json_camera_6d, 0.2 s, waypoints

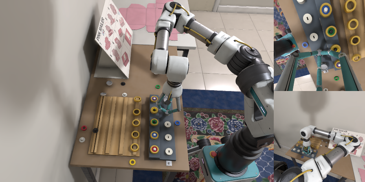R 146 91 1035, -2 62 79, -64 -61 46, 10, tips 0 -12 199, 10 6 199, -10 5 199. Camera 907, 2 -62 -79
{"arm": {"position": [0.146, 0.091, 1.035], "rotation": [-0.768, 0.494, -0.407, -0.640, -0.612, 0.465], "gripper": 0.010, "thumb": [0.000, -0.012, 0.199], "index": [0.010, 0.006, 0.199], "middle": [-0.010, 0.005, 0.199]}}

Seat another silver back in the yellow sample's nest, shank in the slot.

{"arm": {"position": [0.147, 0.091, 1.034], "rotation": [-0.611, 0.615, -0.498, -0.792, -0.489, 0.367], "gripper": 0.014, "thumb": [0.000, -0.014, 0.200], "index": [0.011, 0.007, 0.199], "middle": [-0.011, 0.007, 0.200]}}
